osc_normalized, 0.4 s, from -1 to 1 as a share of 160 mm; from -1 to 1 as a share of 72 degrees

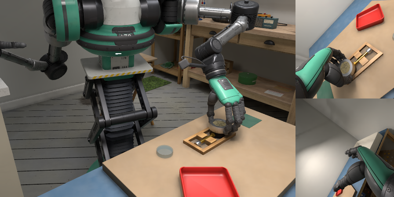R 317 -385 1099, 70 71 10, 71 -70 4, 96, tips 15 -12 123, 21 106 124, 4 106 125, -13 107 122, -28 104 102. L 522 152 878, -1 -2 -100, -99 -10 1, 50, tips 16 -16 124, 22 -82 125, 4 -81 125, -12 -75 122, -27 -77 109. Base. Camera 1026 -291 1248, -84 36 -41, 39 92 1

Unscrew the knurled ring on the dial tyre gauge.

[0.000, 0.000, 0.000, 0.000, 0.000, 0.000, -1.00, 0.000, 0.000, 0.000, 0.000, 0.000, 0.000, 0.000, 0.000, 0.000, 0.000, 0.000, 0.000, 0.000, 0.000, 0.000, 0.003, 0.005, 0.007, 0.011, 0.004, 0.611, 0.26, 0.000, 0.000, 0.000, 0.000, 0.000, 0.000, 0.000, 0.000, 0.000, 0.000, 0.000, 0.000, 0.000, 0.000, 0.000, 0.000, 0.000, 0.000]
